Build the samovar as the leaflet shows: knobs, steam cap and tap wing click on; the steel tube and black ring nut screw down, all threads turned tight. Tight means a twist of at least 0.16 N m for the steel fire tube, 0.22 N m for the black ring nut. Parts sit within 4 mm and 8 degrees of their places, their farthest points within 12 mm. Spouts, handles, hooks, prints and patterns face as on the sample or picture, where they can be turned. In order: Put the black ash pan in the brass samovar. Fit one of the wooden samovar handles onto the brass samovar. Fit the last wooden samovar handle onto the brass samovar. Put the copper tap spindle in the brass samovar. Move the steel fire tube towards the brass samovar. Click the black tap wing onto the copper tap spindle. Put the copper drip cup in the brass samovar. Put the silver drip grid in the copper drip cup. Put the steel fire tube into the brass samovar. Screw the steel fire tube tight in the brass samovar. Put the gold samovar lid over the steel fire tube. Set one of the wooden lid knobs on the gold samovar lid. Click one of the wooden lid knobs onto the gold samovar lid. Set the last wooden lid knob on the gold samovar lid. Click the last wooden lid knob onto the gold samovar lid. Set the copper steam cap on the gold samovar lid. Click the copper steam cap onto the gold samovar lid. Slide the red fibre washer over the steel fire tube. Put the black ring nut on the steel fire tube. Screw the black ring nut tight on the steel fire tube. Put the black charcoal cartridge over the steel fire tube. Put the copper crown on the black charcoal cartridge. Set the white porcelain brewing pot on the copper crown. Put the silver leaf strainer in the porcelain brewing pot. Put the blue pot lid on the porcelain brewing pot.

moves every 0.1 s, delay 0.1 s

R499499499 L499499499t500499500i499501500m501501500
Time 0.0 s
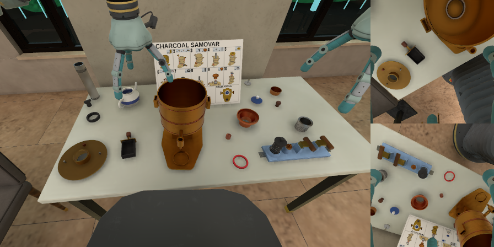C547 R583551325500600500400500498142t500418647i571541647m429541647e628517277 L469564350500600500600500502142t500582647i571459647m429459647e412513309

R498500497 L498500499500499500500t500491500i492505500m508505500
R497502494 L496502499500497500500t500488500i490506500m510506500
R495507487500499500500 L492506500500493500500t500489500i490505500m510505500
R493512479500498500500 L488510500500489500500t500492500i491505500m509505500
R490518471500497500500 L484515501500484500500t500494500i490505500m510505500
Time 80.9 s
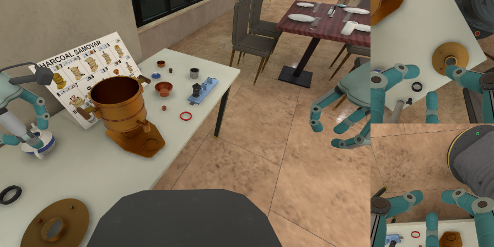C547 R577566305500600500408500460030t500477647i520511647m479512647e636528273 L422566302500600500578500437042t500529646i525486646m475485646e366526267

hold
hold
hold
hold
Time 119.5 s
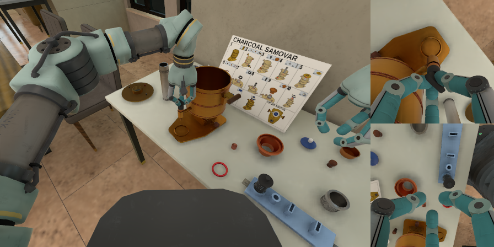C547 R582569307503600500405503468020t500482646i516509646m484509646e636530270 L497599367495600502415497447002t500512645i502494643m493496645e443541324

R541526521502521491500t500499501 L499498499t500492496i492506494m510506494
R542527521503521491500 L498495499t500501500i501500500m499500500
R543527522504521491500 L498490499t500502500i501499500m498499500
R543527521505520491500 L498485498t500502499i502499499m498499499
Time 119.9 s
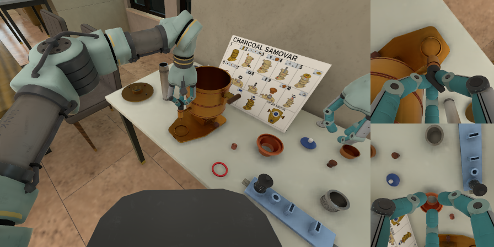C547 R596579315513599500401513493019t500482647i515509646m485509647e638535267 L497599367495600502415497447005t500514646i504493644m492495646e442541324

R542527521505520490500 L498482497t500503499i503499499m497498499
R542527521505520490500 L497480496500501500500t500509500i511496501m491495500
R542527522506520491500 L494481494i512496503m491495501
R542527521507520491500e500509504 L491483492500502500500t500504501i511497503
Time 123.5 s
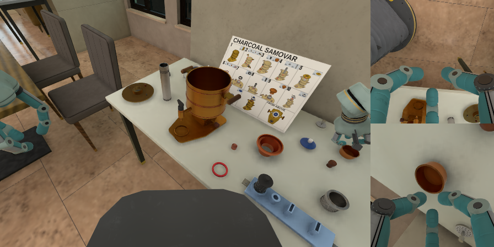C547 R655628345552585501447531579019t500482647i515509647m485509647e636556277 L422565301500600500401500512029t500523646i519489646m480489647e365528267

R500521500
R499518500
R499513499
R499508499
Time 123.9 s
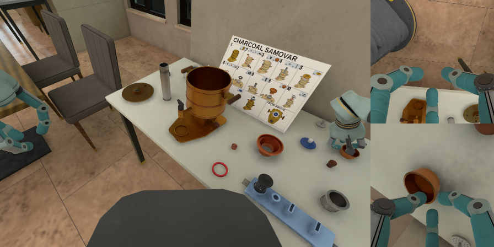C547 R655635345552585501447531579019t500482647i515509647m485509647e635559279 L422565301500600500401500512029t500523646i519489646m480489647e365528267

hold
hold
hold
Rt500505500i496498500m504498500
hold
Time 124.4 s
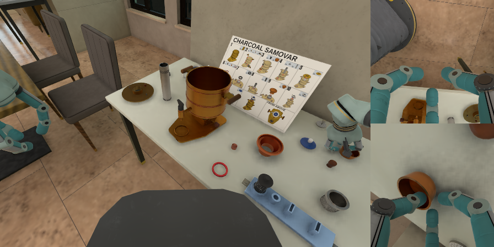C547 R655637345552585501447531579019t500482647i515509647m485509647e634560280 L422565301500600500401500512029t500523646i519489646m480489647e365528267

Rt500505500i496498500m504497500
Rt500505500i495498500m505497500
Rt500505500i496498500
Rt500506500i495497500m505497500
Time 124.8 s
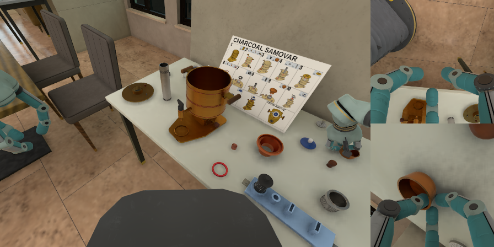C547 R655637345552585501447531579010t500487647i512507647m488507647e634560280 L422565301500600500401500512029t500523646i519489646m480489647e365528267

Rt500501500i495497500m501500500
Rt500503498i497498498m503498498
R500499499t500507496i493495495m508495495
Rt500512494i489493492m512492492
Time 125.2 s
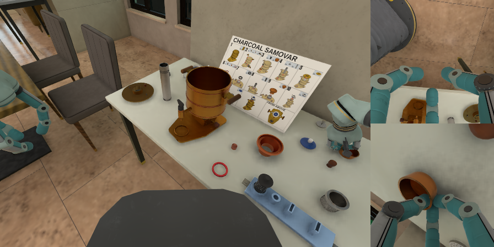C547 R655637345552585501447531579003t500490648i507505647m492505647e635560280 L422565301500600500401500512029t500523646i519489646m480489647e365528267

Rt500513493i488492491m513492491
Ri489492492m511492492
Ri492491494m509492494
Rt500511494i491492493m508491494
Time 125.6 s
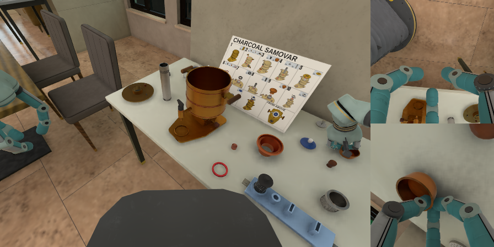C547 R655637345552585501447531579000t500492647i504505645m495505645e634560280 L422565301500600500401500512029t500523646i519489646m480489647e365528267

hold
hold
hold
hold
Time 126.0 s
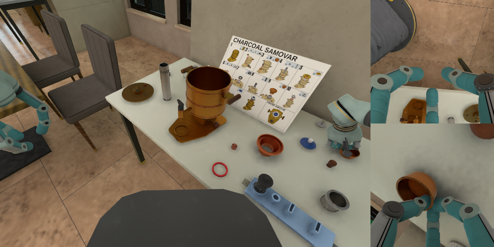C547 R655637345552585501447531579000t500492647i503505644m495504645e634560280 L422565301500600500401500512029t500523646i519489646m480489647e365528267

Rm507491494
hold
hold
R499495499
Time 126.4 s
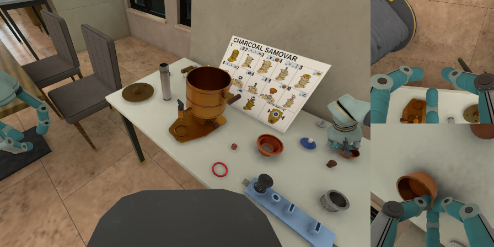C547 R655637345552585501447531579000t500492647i502505644m495504645e634560280 L422565301500600500401500512029t500523646i519489646m480489647e365528267

R498491499501499500500
R494482501500497500500
R488473502500495501500t500510495i495493496m506492496
R476466505499492501500t500508495i497494497m504494497
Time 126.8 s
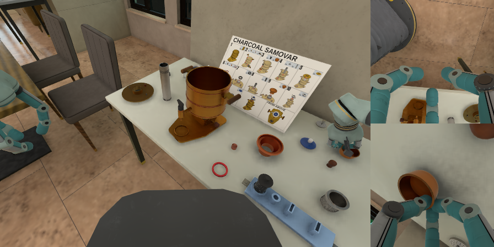C547 R654635345552585502446531579000t500491647i502506644m494504645e635559279 L422565301500600500401500512029t500523646i519489646m480489647e365528267

R464465506499490501500t500509495i496493496m505493496
R451470507499488501500t500511494i495492496m506492495
R443477506499488501500t500513493i494492495m507492494
R438483504499488501500e490490517
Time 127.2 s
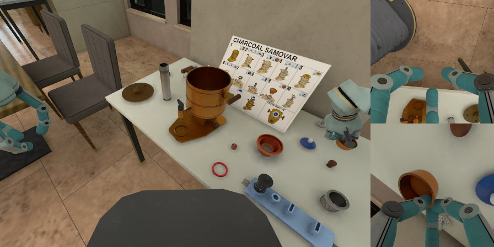C547 R643624348550586508437531571000t500491647i502505644m494503646e635554279 L422565301500600500401500512029t500523646i519489646m480489647e365528267

R436488502499487501500t500512494i494492495e487491521
R435490500499487501500e485491524
R434493498499487500500
R435492497500487500500
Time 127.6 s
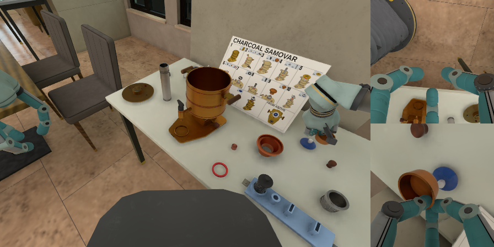C547 R620619349548587515426531560000t500491647i502505644m494503645e632551285 L422566301500600500401500512029t500523646i519489646m480489647e365528267

R435494496500487500500t501511494i496493496m505493496 L500499499
R435495495500487500500t501509495i498494497m503495497
R435495495500487500500t501510495i496493497m504494497
R435495495500487500500t501512494i495493496m506493496e465494535
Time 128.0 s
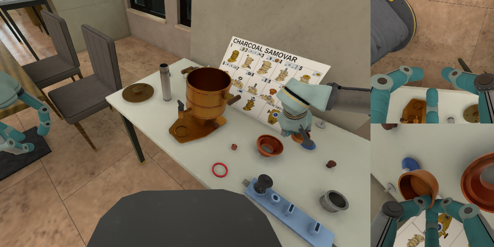C547 R599618348545586521418531548000t500491647i501505644m493503646e625550295 L422566301500600500401500512029t500523646i519489646m480489647e365529267

R435495495500487499500t501513493i494492495m507492495
R435495495500487499500t501513493
R435495495500487499500t501509495i498494497m503495497
R435495495500487499500t501509495
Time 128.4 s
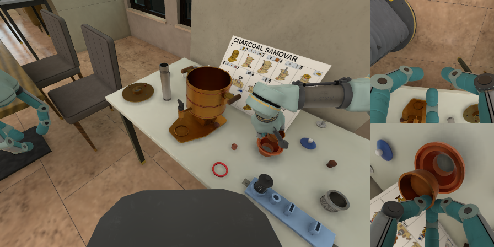C547 R572616347542586530411532532000t500491647i501505644m493503646e612547307 L422565301500600500401500512029t500523646i519489646m480489647e365528267

R435495495500487499500t501510495
R435495495501487498500t501510495m503495498
R435496496501487498500
R436496497501488498500
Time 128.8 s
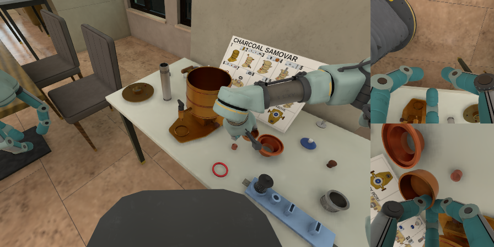C547 R548614345538585537408534517000t500491647i501505644m493503646e593546319 L422565301500600500401500512029t500523646i519489646m480489647e365528267

R436496499501489499500
R436496500501490499500
R436496501501492499500
R436497502
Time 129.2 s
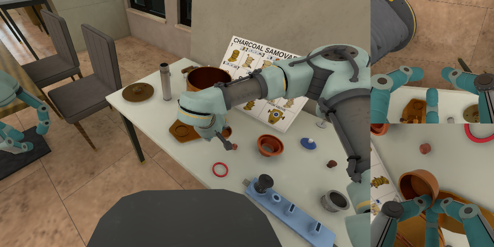C547 R524613345534584543407536504000t500491647i501505644m493503646e571545325 L422565301500600500401500512029t500523646i519489646m480489647e365528267

R437497504
R439498506e440497498
R442499508500499501500e441495494
R447500510501499501500t501510494i497492496m504495497e447499492
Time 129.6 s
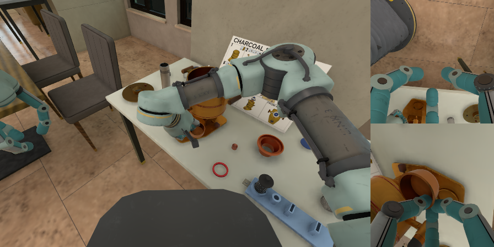C547 R501613347534583544407537501000t500491647i501505644m493503646e548545327 L422565301500600500401500512029t500523646i519489646m480489647e365528267

R453502512t501511494i496491496m505494497
R459503515t501512493i495490494m506493495
R465506517t501513493i494490494m507493495
R474511520t501512493
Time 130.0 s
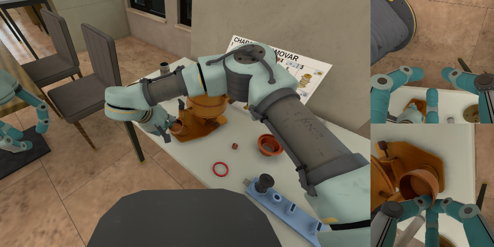C547 R482613351533583545407537501000t500491647i501505644m494503646e531545324 L422565301500600500401500512029t500523646i519489646m480489647e366527267

R484516521t501512493i494492495
R497521520501499501500t501512493
R507523518e501515501
R516522513t501509496i498494498m503496498
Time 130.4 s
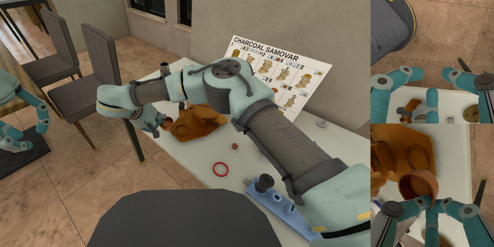C547 R475619359533583545407536501000t500491646i501505643m494503646e523551321 L423565301500600500401500512029t500523646i519489646m480489647e366527267

R518519509500500501500t501509496
R515513504t501510495
R511508502t501510495m507496495
R506503499t501510495
